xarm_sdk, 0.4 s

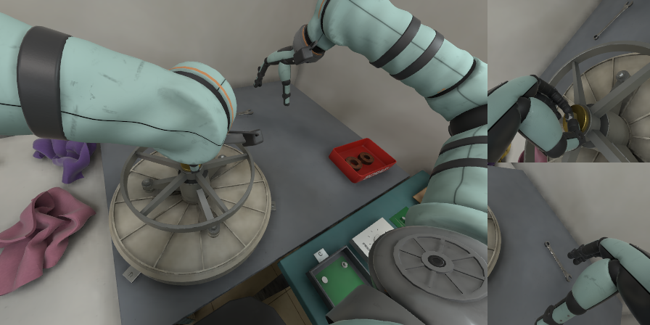R 511 -336 207, -1 0 -100, 99 17 -1, 81, tips 13 -11 103, 20 89 104, 6 89 105. L 423 -98 150, 0 1 -100, -100 3 0, 3, tips 15 -27 89, 15 -49 91, 6 -36 61. Base. Head -30 38. Camera 180 -46 434, 53 -39 -75, -48 -87 11
right.set_servo_cartesian([511.3, -335.5, 206.5, -179.7, 0.1, 99.8])
right.set_gripper_position(850)
right.move_thumb(12.6, -10.6, 103.2)
right.move_index(20.0, 89.0, 104.4)
right.move_middle(5.6, 89.4, 105.4)
left.set_servo_cartesian([423.1, -97.5, 149.7, 179.8, 0.6, -91.6])
left.set_gripper_position(34)
left.move_thumb(14.8, -26.9, 89.4)
left.move_index(15.4, -49.2, 91.3)
left.move_middle(5.6, -36.2, 61.0)
base.move(0.0, 0.0, 0.0)
head.move(-29.6, 38.2)

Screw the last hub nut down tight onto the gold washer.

right.set_servo_cartesian([512.1, -334.1, 206.6, -179.6, 0.1, 99.8])
right.move_thumb(12.7, -10.9, 103.4)
right.move_index(19.9, 88.9, 104.6)
right.move_middle(5.6, 89.6, 105.3)
left.set_servo_cartesian([425.1, -99.4, 149.8, 179.8, -0.2, -146.2])
left.set_gripper_position(0)
left.move_thumb(15.7, -35.1, 86.3)
left.move_index(17.2, -40.1, 86.2)
left.move_middle(5.6, -36.3, 56.5)
base.move(-0.1, 0.0, 0.0)
head.move(-29.7, 38.1)
